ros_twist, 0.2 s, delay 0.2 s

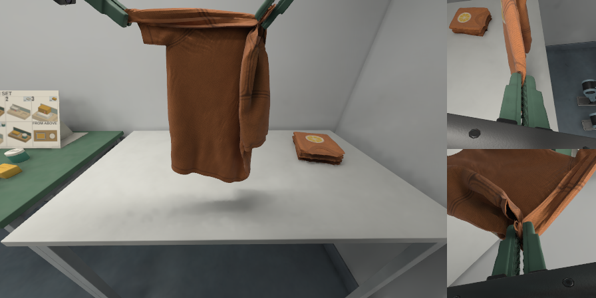R 562 -69 1271, 42 59 -69, 0 76 65, 6. L 558 165 1270, 3 -79 -61, -95 18 -27, 4. Base. Head 0 31. Camera 240 0 1211, 85 0 -52, 0 -100 0

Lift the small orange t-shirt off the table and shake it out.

right_twist: {linear: {x: 0.000, y: 0.000, z: 0.000}, angular: {x: 0.00, y: 0.00, z: 0.00}}
right_gripper: {position: 0.007}
left_twist: {linear: {x: 0.000, y: 0.000, z: 0.000}, angular: {x: 0.00, y: 0.00, z: 0.00}}
left_gripper: {position: 0.003}
cmd_vel: {linear: {x: 0.000, y: 0.002}, angular: {z: 0.00}}
head: {pan: 0.00, tilt: 0.00}
